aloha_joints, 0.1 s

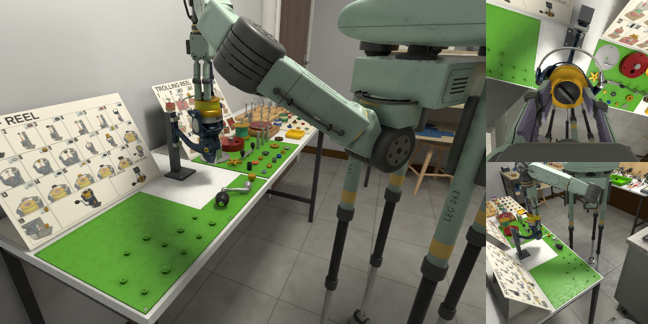R joints 6 119 69 90 59 109 116, 469 -393 286, 0 0 -100, -66 -75 0, 54. Torso joints 600. Base. Camera 791 367 431, -46 -79 -41, -87 50 1
[0.096, 2.077, 1.203, 1.563, 1.035, 1.897, 2.020, 0.45, 0.600, 0.000, 0.000, 0.000]

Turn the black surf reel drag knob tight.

[0.083, 2.108, 1.229, 1.560, 1.007, 1.871, 1.567, 0.45, 0.600, 0.000, 0.000, 0.000]
